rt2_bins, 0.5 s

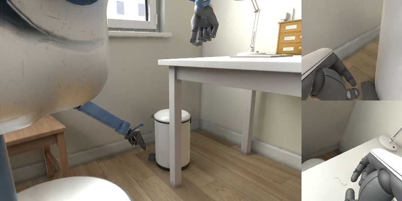R 762 -52 799, -9 16 -98, 99 12 -7, 8, tips 24 45 155, 25 88 157, 9 61 105, -14 57 94, -31 55 85. L 789 356 123, 34 -31 -89, -71 -71 -2, 0, tips 21 -52 177, 23 -80 178, 9 -62 106, -14 -57 94, -30 -56 84. Camera -146 -523 770, 74 63 -23, 64 -76 -3

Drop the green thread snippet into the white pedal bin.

0 128 128 117 128 128 128 239 128 128 128 128 128 128 128 128 128 128 128 128 128 128 128 128 128 116 128 128 128 255 128 128 128 128 128 128 128 128 128 128 128 128 128 128 128
